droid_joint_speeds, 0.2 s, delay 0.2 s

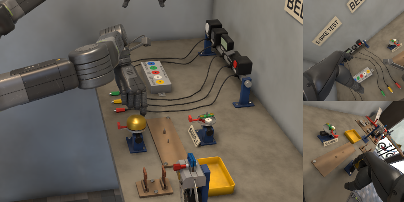R joints 111 -3 -104 79 -96 110 -35, 504 11 88, 0 0 -100, 38 -92 0, 48, tips 15 1 125, 17 85 126, 6 44 74, -10 40 66, -21 39 60. L joints 117 44 -69 89 77 -98 42, 557 238 337, 0 0 -100, -100 0 0, 96, tips 15 12 123, 21 -106 124, 4 -106 125, -13 -107 122, -28 -104 102. Torso joints 200. Base. Camera 338 -1277 884, 14 85 -51, 99 -15 2

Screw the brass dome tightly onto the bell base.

[0.20, 0.24, -0.19, 0.45, 0.18, -0.16, 0.17, 0.44, 0.000, 0.000, 0.000, 0.000, 0.005, 0.000, 0.000, 0.000, 0.000, 0.000, 0.000, 0.000, 0.000, 0.000, 0.000, -0.01, 0.01, 0.00, 0.01, 0.00, 0.00, 0.00, 0.00, 0.000, 0.000, 0.000, 0.000, 0.000, 0.000, 0.000, 0.000, 0.000, 0.000, 0.000, 0.000, 0.000, 0.000, 0.000, 0.002, 0.000, 0.000, 0.00]
